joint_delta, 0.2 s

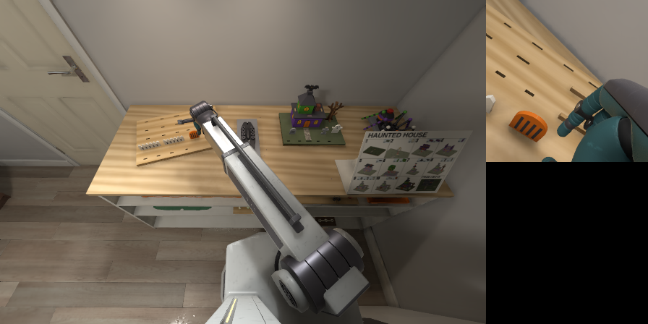R joints -32 88 138 -8 -53 23, 663 391 105, -5 8 -100, 97 25 -3, 7, tips 21 27 122, 21 69 123, 5 29 74, -8 26 70, -18 29 63. Torso joints 613. Base. Head 0 57. Camera 24 172 799, 54 0 -84, 0 -100 0

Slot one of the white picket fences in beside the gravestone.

R464496523500518531499t500500500i500500500m500500500r500500498l501500502 B500500500
